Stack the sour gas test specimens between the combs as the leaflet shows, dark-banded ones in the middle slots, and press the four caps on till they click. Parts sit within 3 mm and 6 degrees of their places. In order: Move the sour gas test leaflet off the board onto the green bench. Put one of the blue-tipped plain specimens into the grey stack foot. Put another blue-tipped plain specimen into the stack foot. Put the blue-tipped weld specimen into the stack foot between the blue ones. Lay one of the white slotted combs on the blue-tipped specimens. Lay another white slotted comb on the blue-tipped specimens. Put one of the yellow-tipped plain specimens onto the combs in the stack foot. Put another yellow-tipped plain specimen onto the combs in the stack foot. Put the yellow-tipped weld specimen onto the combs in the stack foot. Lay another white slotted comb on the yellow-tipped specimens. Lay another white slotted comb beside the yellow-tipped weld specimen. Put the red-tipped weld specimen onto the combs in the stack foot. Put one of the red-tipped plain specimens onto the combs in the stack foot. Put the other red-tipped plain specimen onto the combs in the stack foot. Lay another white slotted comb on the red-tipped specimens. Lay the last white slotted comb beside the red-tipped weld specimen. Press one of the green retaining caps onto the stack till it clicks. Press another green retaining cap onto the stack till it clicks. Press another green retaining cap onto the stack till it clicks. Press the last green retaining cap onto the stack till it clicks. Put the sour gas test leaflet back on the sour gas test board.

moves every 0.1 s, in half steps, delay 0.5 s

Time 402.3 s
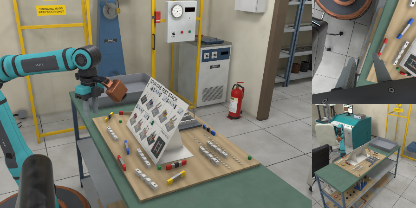C524 R437628514499600499559501581034

R611480598502524499500
R611480598502524499500
R611480598502524499500
R612480597502524499500
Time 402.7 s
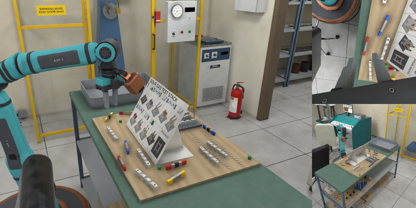C524 R455625529499600499569501573034

R612480595502524499500
R612480595502522499500
R609480595502522499500
R605480592500522500500
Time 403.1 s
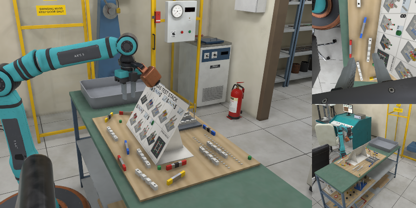C524 R472621544499600499577501564034

R598482586500520500500
R577488570500516500500
R554496550502512499500
R530500526
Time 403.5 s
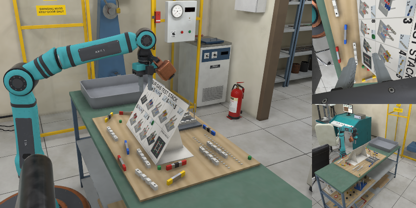C524 R490618559500600500585501553034

hold
R504498503
hold
hold
